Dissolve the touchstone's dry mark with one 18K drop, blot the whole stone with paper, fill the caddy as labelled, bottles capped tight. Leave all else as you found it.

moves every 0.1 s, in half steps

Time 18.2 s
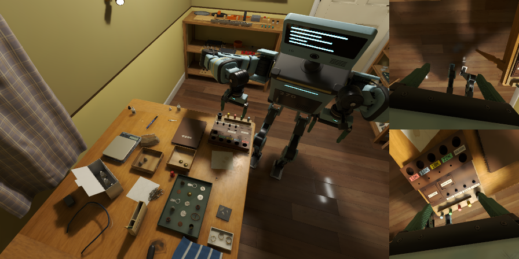C546 R554674451500600500415500553110e524630520 L647662399500600501415500552110e722619381

R500500500500500500460
R493494496499500501460
R483486489497502503460
R465472478493504504500
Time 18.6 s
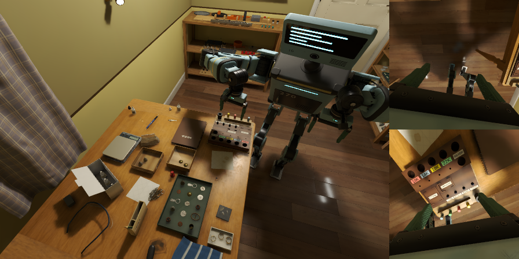C546 R553672450499600499416500554110e524629520 L647662399500600501415500552110e722619381

R444458466489506506500
R428446457486508509500
R421440453486510512460
R417438451485510513460e507476487
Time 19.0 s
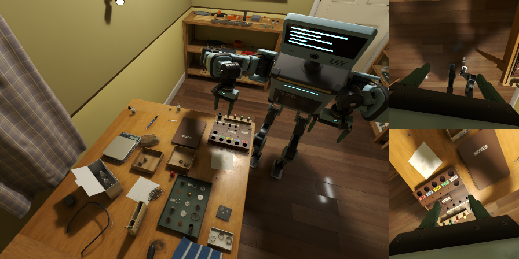C546 R536660440492599489419500559058e524627518 L647662399500600501415500552110e722619381

R415436450485510513464e508476483
R417436451485510513500e509476476
R417436451485510513500e511478471
R419438451485510513500e513474471
